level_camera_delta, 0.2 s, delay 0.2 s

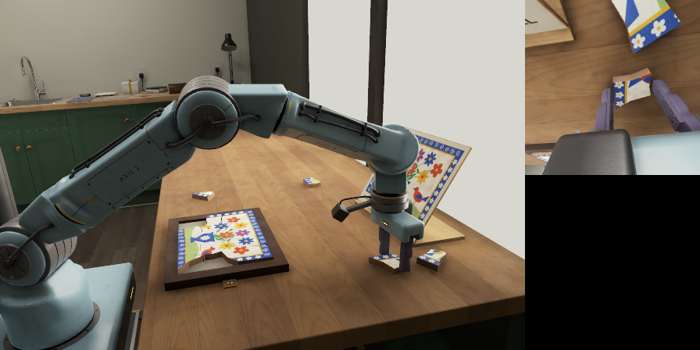R 218 374 660, 0 100 0, 29 0 -96, 52. Base. Camera 397, -2 30 95, 100 5 0

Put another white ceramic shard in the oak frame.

R500501500500500500490 B500500500
